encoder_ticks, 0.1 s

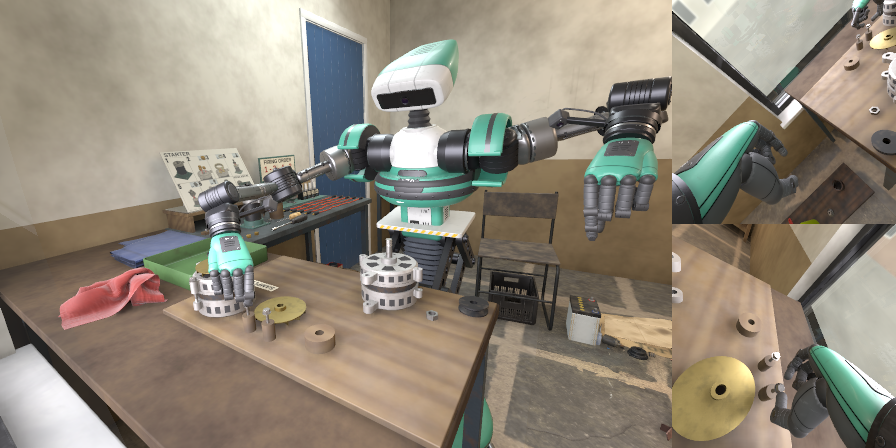R joints 79 27 -62 58 87 -65 -38, 663 -117 73, 0 0 -100, 51 86 0, 10, tips 18 29 106, 18 65 107, 6 43 75, -10 40 66, -22 39 60. L joints 63 116 -47 123 108 -53 0, 400 416 221, 0 1 -100, -98 21 0, 19, tips 15 -23 124, 15 -71 125, 6 -44 74, -10 -40 66, -21 -39 60. Torso joints 227. Base. Camera 1018 360 371, -79 -56 -25, -57 82 -5
2948,2353,1338,2703,3040,1306,1620,10,18,29,106,18,65,107,6,43,75,-10,40,66,-22,39,60,2760,3373,1515,3443,3273,1440,2050,19,15,-23,124,15,-71,125,6,-44,74,-10,-40,66,-21,-39,60,227,0,0,2048

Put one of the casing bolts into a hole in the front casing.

2940,2351,1339,2698,3037,1314,1613,10,18,29,106,18,65,107,6,43,75,-10,40,67,-21,39,59,2760,3373,1515,3443,3273,1440,2050,19,15,-23,124,15,-71,125,6,-44,74,-10,-40,65,-21,-39,60,227,0,0,2048
